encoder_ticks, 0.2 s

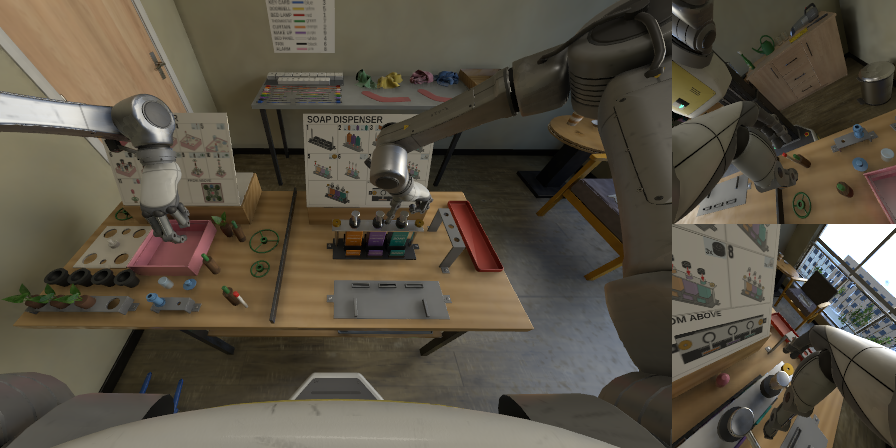R joints 103 43 -118 97 -100 79 -38, 594 -207 180, 0 0 -100, 38 -92 0, 104, tips 9 -10 133, 26 113 135, 7 112 135, -11 43 71. L joints 101 77 -122 94 -48 90 30, 465 369 272, 0 0 -100, 98 20 0, 41, tips 14 -22 134, 26 -79 136, 6 -79 135, -11 -43 71. Torso joints 789. Base. Head 0 50. Camera 134 2 683, 64 0 -77, 0 -100 0
3221,2532,710,3151,913,2945,1618,104,9,-10,133,26,113,135,7,112,135,-11,43,71,3195,2921,661,3117,1502,3076,2391,41,14,-22,134,26,-79,136,6,-79,135,-11,-43,71,789,0,0,2048,2049,2617

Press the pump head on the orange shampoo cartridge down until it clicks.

3221,2532,710,3151,913,2945,1618,104,8,-10,133,26,112,135,7,112,135,-11,43,71,3195,2921,660,3117,1502,3076,2391,41,14,-21,134,26,-79,136,6,-79,135,-11,-43,71,789,0,0,2048,2050,2617
